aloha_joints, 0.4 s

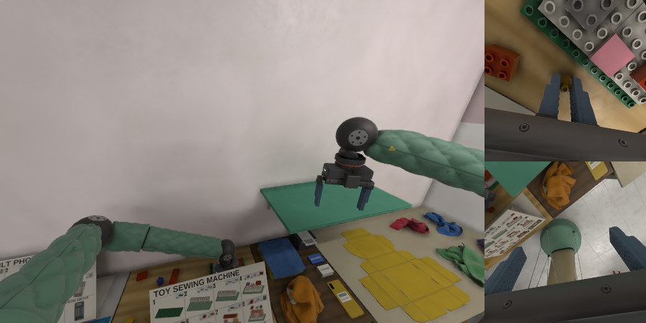R joints 94 52 -74 124 -77 105 -106, 610 -200 581, 0 0 -100, 0 -100 0, 110. L joints 70 42 -106 101 67 -65 117, 683 183 24, 0 0 -100, 76 -65 0, 14. Torso joints 854. Base. Camera 157 15 873, 92 16 -36, 17 -99 0
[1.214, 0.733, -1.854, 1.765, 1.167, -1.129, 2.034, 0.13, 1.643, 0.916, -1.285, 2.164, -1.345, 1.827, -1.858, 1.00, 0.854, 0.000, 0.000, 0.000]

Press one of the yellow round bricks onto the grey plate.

[1.271, 0.797, -1.833, 1.767, 1.240, -1.156, 1.958, 0.00, 1.644, 0.915, -1.284, 2.164, -1.343, 1.828, -1.858, 1.00, 0.853, 0.000, 0.000, 0.000]
